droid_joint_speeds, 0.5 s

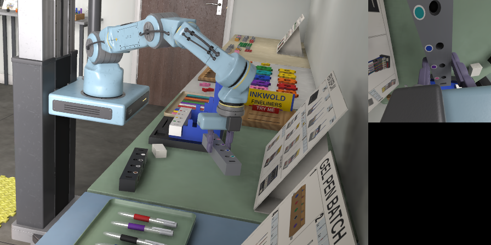R joints 44 67 5 39 -31 88 -2, 581 -483 77, -1 0 -100, -90 -43 1, 36. Torso joints 470. Base. Camera 667 -1573 494, -17 93 -31, 97 21 9

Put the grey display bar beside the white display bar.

[0.09, -0.53, 0.17, 0.41, -0.17, 0.18, -0.73, 1.00, -0.002, 0.000, 0.000, 0.000]
